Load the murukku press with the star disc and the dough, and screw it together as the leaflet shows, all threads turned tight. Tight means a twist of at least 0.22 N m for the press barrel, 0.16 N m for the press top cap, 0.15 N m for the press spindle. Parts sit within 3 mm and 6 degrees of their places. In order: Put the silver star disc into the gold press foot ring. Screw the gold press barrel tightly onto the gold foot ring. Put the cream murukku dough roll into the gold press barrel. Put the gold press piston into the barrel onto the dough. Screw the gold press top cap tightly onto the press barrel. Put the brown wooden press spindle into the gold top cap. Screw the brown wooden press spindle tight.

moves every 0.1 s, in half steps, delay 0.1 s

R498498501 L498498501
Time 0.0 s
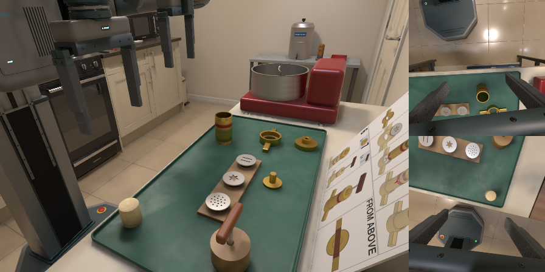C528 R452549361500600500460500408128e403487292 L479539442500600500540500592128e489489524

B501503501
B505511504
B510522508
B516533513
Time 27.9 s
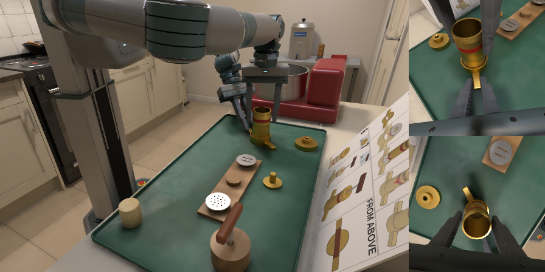C528 R540585427500600500401500511066e485509363 L535600442527573438408500461017e522550568

R499498503500354500500
R498498501500354500500
R498498501500354500500
R498498501500354500500
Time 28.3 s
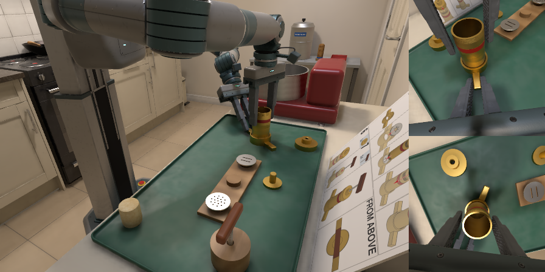C528 R540585428500600500426500432066e485507363 L535600442527573438408500461017e522550568

R498498501500354500500
R498498501500354500500
R498498501500354500500e507488506
R498498501500356500500
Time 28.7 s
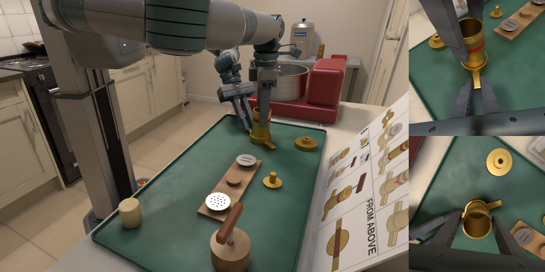C528 R540585428500600500503500400066e485506363 L535600442527573438408500461017e522550568

R498496501500388500500
hold
R498496501499476498500
R498498501
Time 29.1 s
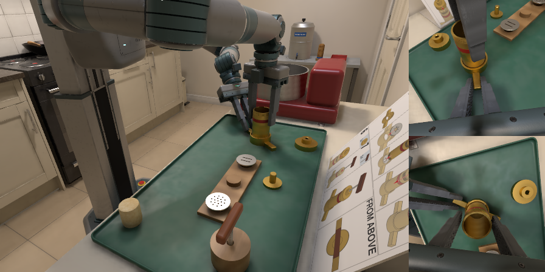C528 R540585428500600500566500425066e486504363 L535600442527573438408500461017e522550568

hold
R499498503500500500500
hold
hold
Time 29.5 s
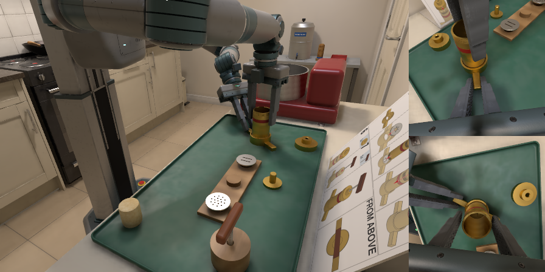C528 R540585428500600500567500426066e486504363 L535600442527573438408500461017e522550568

R498498501500548500460
R498498501500594500460
R498498501500632500460
R498500501500642500490
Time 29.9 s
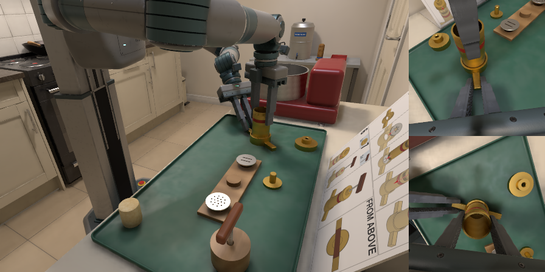C528 R540585428500600500541500409055e486505363 L535600442527573438408500461017e523550568

R496500501500646500490e501508502
R496500501500646500490
R496500501500646500500
R496500501500646500500
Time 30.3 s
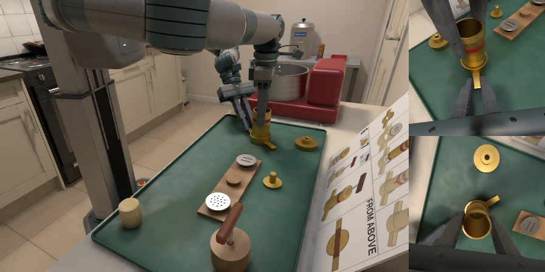C528 R540585427500600500459500409055e485506363 L535600442527573438408500461017e523550568

R496500501500646500500
R497500503500646500500
R497500503500646500500e501510504
R497500503500646500500
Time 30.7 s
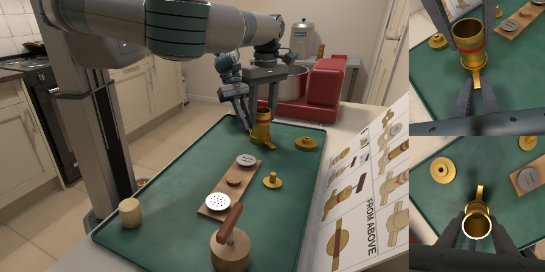C528 R540585427500600500404500471055e485508363 L535600442527573438408500461017e523550568

R497500503500646500500
R499500503500646500500
R499500503500646500500
R499500503500646500500
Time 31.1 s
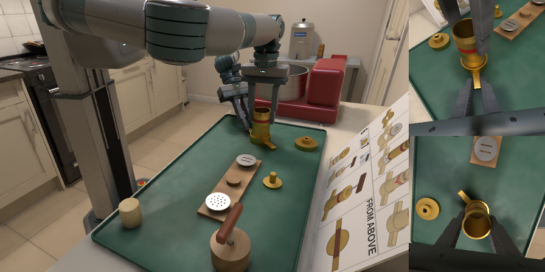C528 R540585427500600500422500562055e485511363 L535600442527573438408500461017e522550568

R499500503500646500500
R499500503500646500500e501512504
R499500503500646500500
R499500503500646500500
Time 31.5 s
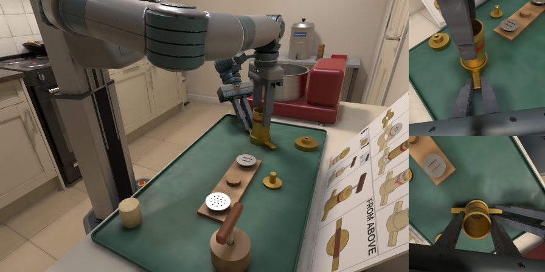C528 R540585427500600500485500599055e485513363 L535600442527573438408500461017e522550568

R499500503500646500500
R501500502500646500500
R500500500500646500500
R500500500500646500500
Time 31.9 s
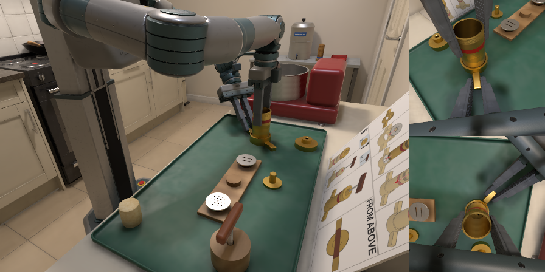C528 R540585428500600500564500577055e484515364 L535600442527573438408500461017e522550568

R500500500500646500500e499514503
R498500501500646500500
R498500501500644500500
R498500501500612500500
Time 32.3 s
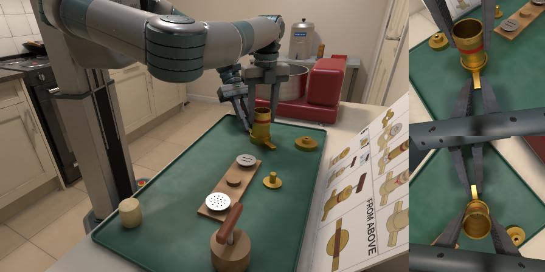C528 R540585428500600500600500491055e484518364 L535600442527573438408500461017e522550568

R498498501500566500500
hold
hold
hold
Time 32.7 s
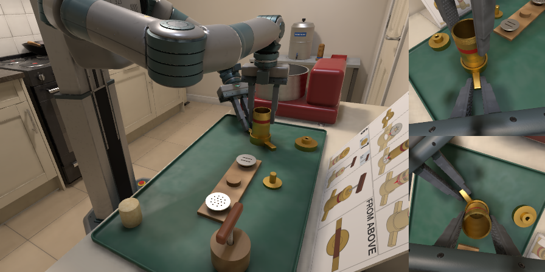C528 R540585428500600500593500463055e484520364 L535600442527573438408500461017e522550568

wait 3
R497498499
hold
hold
R497498499500452500512
R497498499500406500500
R498498501500368500500
R498498501500358500500
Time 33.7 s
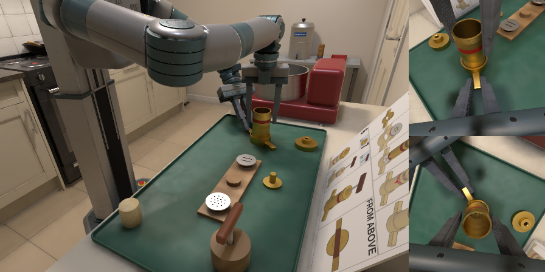C528 R540585427500600500599500484067e483519364 L535600442527573438408500461017e522550568

R498498501500354500500
R498498501500354500500e504480499
R498498501502354499500
R499498503502354499500
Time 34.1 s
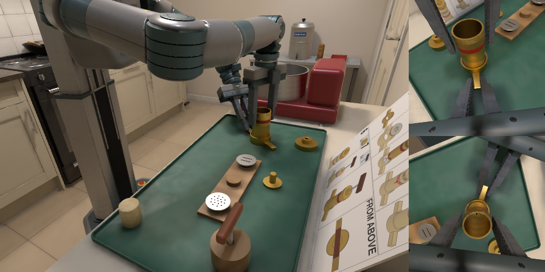C528 R540585427499600500578500563067e484516364 L535600442527573438408500461017e523550568

R498498501502354499500
R498498501499354498500
R498498501499354498500
R498498501500354500500e505482502
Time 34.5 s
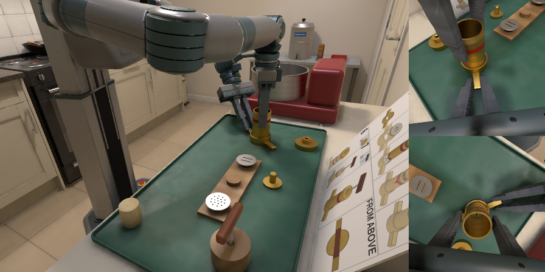C528 R540585427500600500504500600067e484514363 L535600442527573438408500461017e523550568

R498498501500354500500
R498498501500354500500
R499498503500354500500
R498498501500354500500
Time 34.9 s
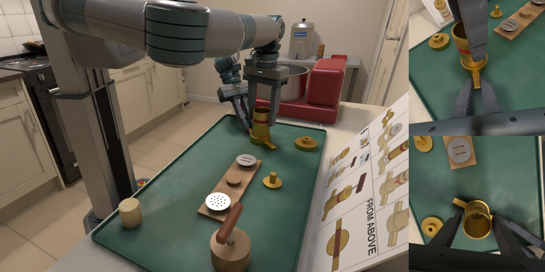C528 R540585427500600500427500568067e485511363 L535600442527573438408500461017e522550568

R498496501500354500500
R498496501500354500500
R498498501500354500500
R498498501500354500500
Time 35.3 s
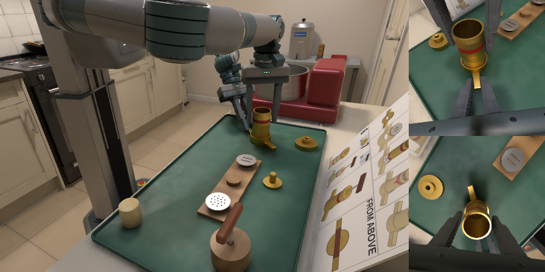C528 R540585427500600500401500490067e485509363 L535600442527573438408500461017e522550568

R499498503500354500500e506486504
R498498501500354500500
R498498501500354500500
R498498501500356500500
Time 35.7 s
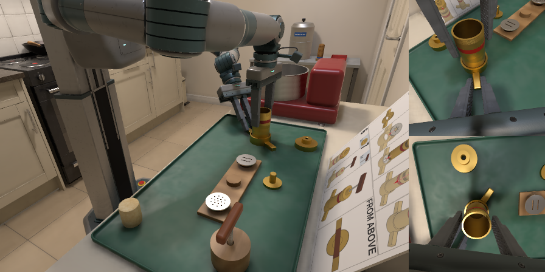C528 R540585427500600500443500418067e485507363 L535600442527573438408500461017e522550568

R498498501500356500500
R498498501500354500500
R498498501500356500500
R498498501500388500500
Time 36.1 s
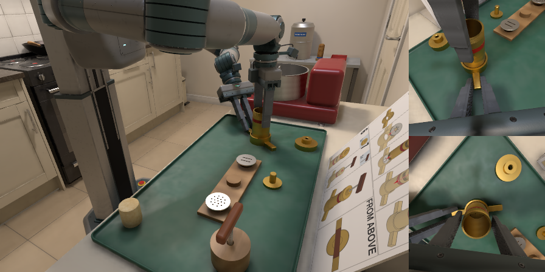C528 R540585427500600500523500403067e485506363 L535600442527573438408500461017e523550568

R498498501500434500500
hold
hold
hold
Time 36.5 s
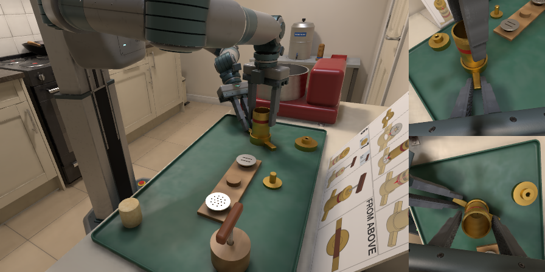C528 R540585427500600500567500426067e485505363 L535600442527573438408500461017e523550568

hold
R499498503499548498460e503496503
R499498503499596498460
R499498503500632500460
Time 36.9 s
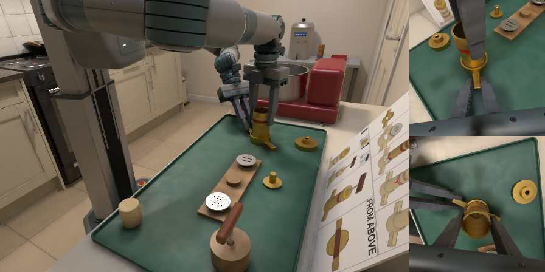C528 R540585427500600500558500418055e485505363 L535600442527573438408500461017e522550568

R498498501500644500490
R498498501498646501490
R498498501498646501490
R497498499500646500500
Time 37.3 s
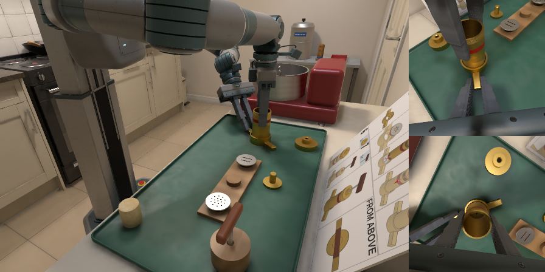C528 R540585428500600500479500402055e485506363 L535600442527573438408500461017e523550568

R497498499500646500500
R497498499500646500500e501506502
R497498499501646502500
R497498499501646502500
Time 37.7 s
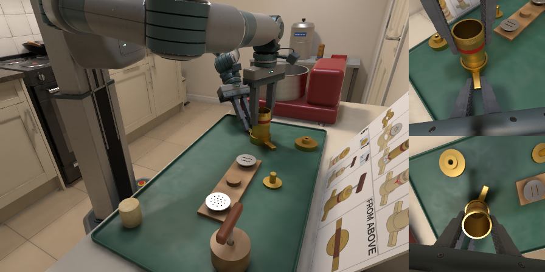C528 R540585428500600500412500452055e485508363 L535600442527573438408500461017e523550568

R497498499501646502500
R497498499501646502500
R497498499501646502500
R497498499501648502500
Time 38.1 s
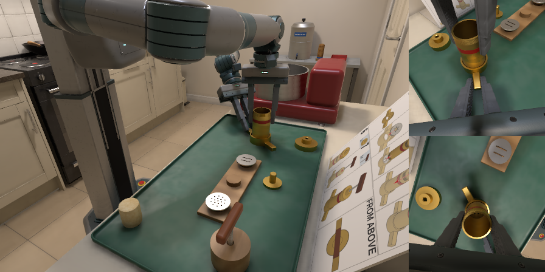C528 R540586428500600500406500534055e485510363 L535600442527573438408500461017e523550568

R497498499500648500500
R496498500500646500500e498512501
R496498500502646499500
R496498500502646499500
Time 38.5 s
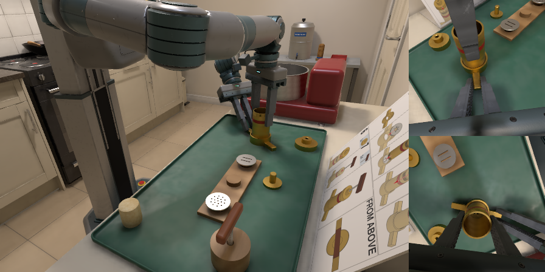C528 R540586428500600500464500593055e485512364 L535600442527573438408500461017e523550568

R496498500500646500500
R496498501500646500500 L498498501498500501500
R496498501500646500500e499514503
R496498501500646500500
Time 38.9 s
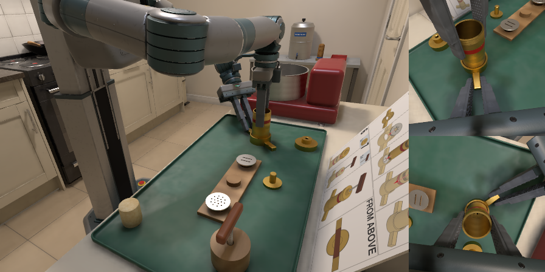C528 R540586427500600500556500583055e484515364 L535600442527573438408500461017e522550568

R496498501500646500500
R496498501500646500500
R496498501500646500500
R496498501500644500500
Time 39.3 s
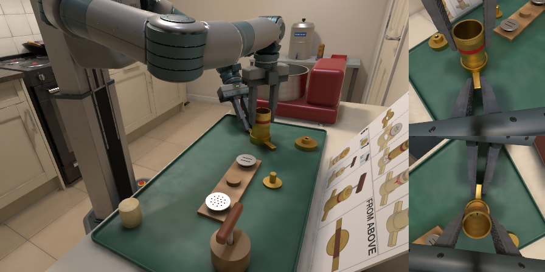C528 R540586427500600500598500522055e484517364 L535600442527573437408500461017e522550568

R498498501500612500500
R498498501500566500500
hold
hold
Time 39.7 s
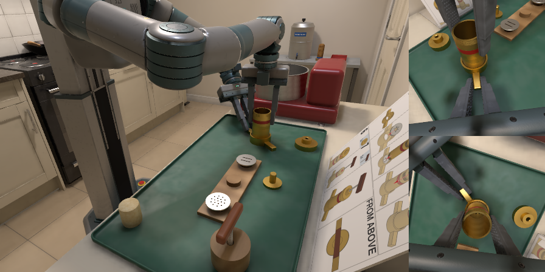C528 R540586427500600500593500464055e483521364 L535600442526573437408500461017e522550568

hold
R498498501499454498511e504488500
R498498501499406498500
R498498501500368500500
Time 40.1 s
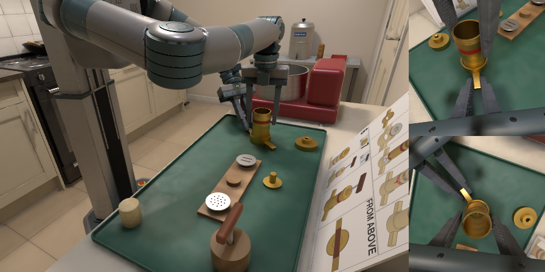C528 R540586427500600500597500474066e483520364 L535600442527573437408500461017e522550568

R499498503500356500500
R498498501500354500500
R499498503500354500500
R498498501500354500500
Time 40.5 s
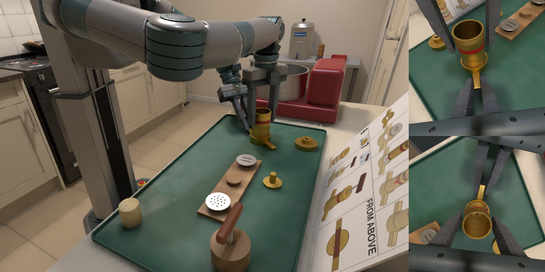C528 R540586427500600500584500554066e484517364 L535600442527573437408500461017e522550568

R496498501500354500500e504482500
R498498501500354500500
R498496501502354499500
R498498501502354499500
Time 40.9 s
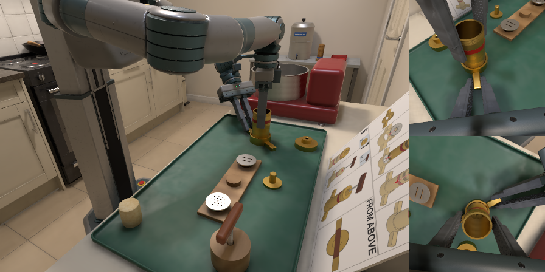C528 R540586427500600500515500599066e484514363 L535600442527573437408500461017e522550568

R498498501500354500500
R498498501500354500500
R499498503500362500500
R499498503500402500500
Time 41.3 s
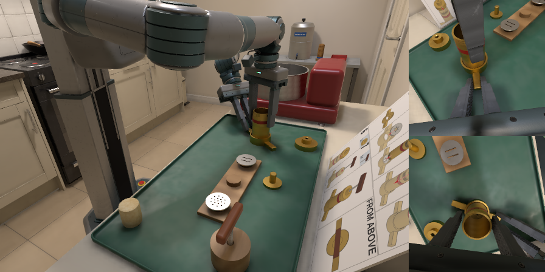C528 R540586427500600500435500576066e485512363 L535600442527573437408500461017e522550568

R498498501500448500500
hold
hold
hold
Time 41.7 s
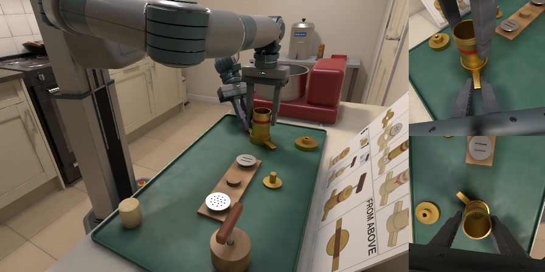C528 R540586427500600500414500551066e485511363 L535600442527573437408500461017e522550568

hold
R498498501500546500460e500500500
R498498501500592500460
R498498501500628500460
R498498501500638500490
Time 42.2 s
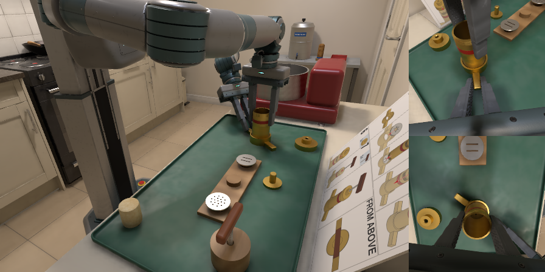C528 R540586427499600500427500568055e485511363 L535600442527573437408500461017e522550568

R498498501500642500490
R498498501500642500490
R498498501500642500500e498512501
R498498501500642500500
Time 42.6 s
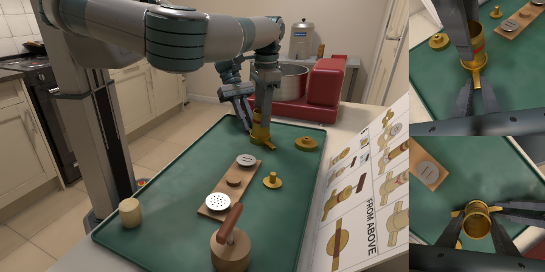C528 R540586427500600500499500600055e484514363 L535600442527573437408500461017e522550568

R498498501500642500500
R498498501500640500500
R498498501500624500500
R497498499500602500500
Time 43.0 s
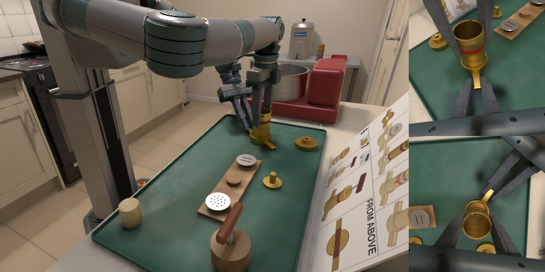C528 R540586428500600500579500561055e484517363 L535600442526573437408500461017e522550568

R498498501500568500500
hold
hold
hold
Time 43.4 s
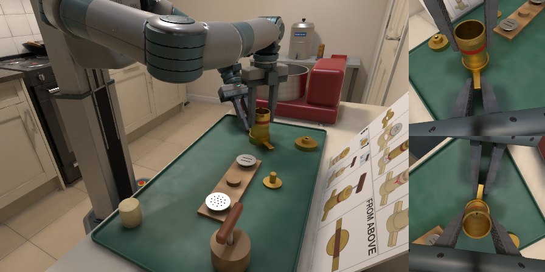C528 R540586427500600500595500532055e484518363 L535600442526573437407500463018e523549569

hold
R501498504500506500516
hold
hold
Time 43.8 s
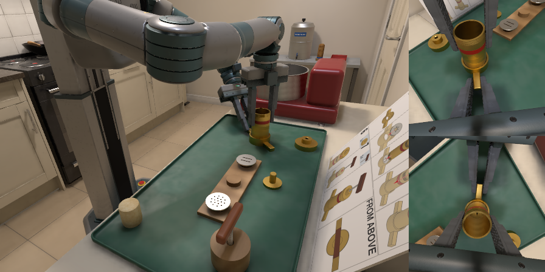C528 R540586427500600500595500530067e484518364 L535600441526573437407500463018e523550569

hold
R498492501
R498458501
R495420498
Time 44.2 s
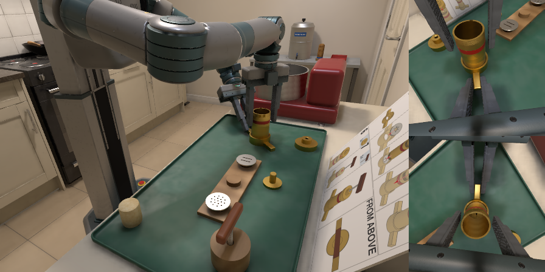C528 R540586427500600500596500528071e484518364 L534600441526573437408500462017e522550568

R475404480499490498500e487444473
R449416455500478500500
R418450424500462500500
R395480403501452502500
